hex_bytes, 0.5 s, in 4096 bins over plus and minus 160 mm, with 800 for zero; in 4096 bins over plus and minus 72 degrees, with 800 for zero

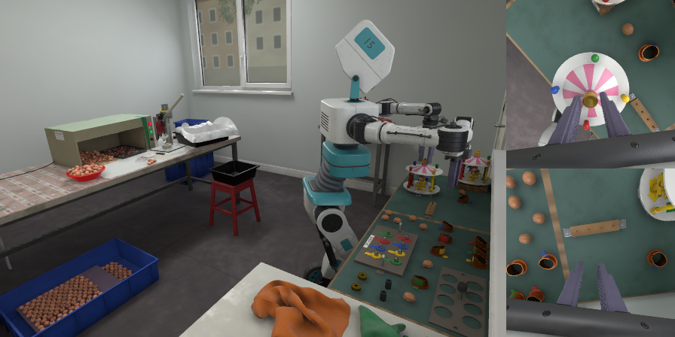R 837 535 1244, 0 100 0, 80 0 61, 26. L 856 514 1514, 0 100 0, 42 0 -91, 35. Base. Camera 1448, -1 33 95, 100 4 0

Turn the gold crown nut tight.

800800800800800800CC88008008008017FE2BBB90800800800
